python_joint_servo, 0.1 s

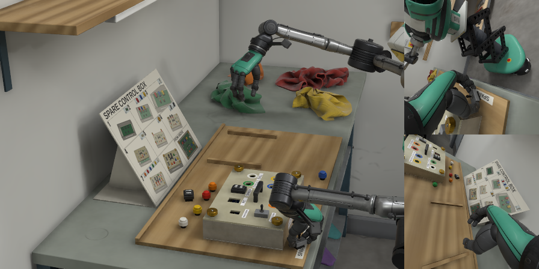R joints 108 39 -77 62 106 -76 -34, 662 -198 185, 0 -1 -100, 54 84 -1, 37, tips 15 21 124, 23 72 125, 6 73 125, -10 40 66, -21 39 60. L joints 129 96 -120 104 128 -91 -128, 382 380 34, 27 -22 -94, 62 79 0, 30, tips 15 -25 124, 24 -70 126, 7 -70 125, -10 -40 64, -21 -39 58. Torso joints 168. Base. Camera 162 1782 898, 29 -88 -38, -95 -31 -2
right.servo_j([1.893, 0.688, -1.336, 1.078, 1.854, -1.335, -0.600])
right.gripper.move(0.037)
right.move_thumb(0.015, 0.021, 0.124)
right.move_index(0.023, 0.072, 0.125)
right.move_middle(0.006, 0.073, 0.125)
right.move_ring(-0.010, 0.040, 0.066)
right.move_little(-0.021, 0.039, 0.060)
left.servo_j([2.254, 1.676, -2.093, 1.807, 2.235, -1.588, -2.228])
left.gripper.move(0.030)
left.move_thumb(0.015, -0.025, 0.124)
left.move_index(0.024, -0.070, 0.126)
left.move_middle(0.007, -0.070, 0.125)
left.move_ring(-0.010, -0.040, 0.064)
left.move_little(-0.021, -0.039, 0.058)
torso.move(0.168)
base.move(0.000, 0.000, 0.000)

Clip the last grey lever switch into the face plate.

right.move_index(0.023, 0.073, 0.125)
right.move_little(-0.021, 0.039, 0.059)
left.servo_j([2.259, 1.679, -2.077, 1.811, 2.238, -1.603, -2.213])
left.gripper.move(0.015)
left.move_thumb(0.016, -0.036, 0.121)
left.move_index(0.023, -0.064, 0.124)
left.move_middle(0.006, -0.066, 0.123)
left.move_ring(-0.010, -0.040, 0.061)
left.move_little(-0.020, -0.039, 0.056)
